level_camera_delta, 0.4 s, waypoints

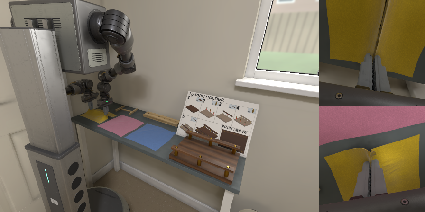R -390 536 1153, 0 100 0, -54 0 -84, 2. L -541 536 1249, 3 100 6, -54 7 -84, 2. Base. Camera 576, 1 37 93, 100 -3 0

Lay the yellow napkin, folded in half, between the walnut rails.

R587374552500500500498 L584376550530500480498 B500500500
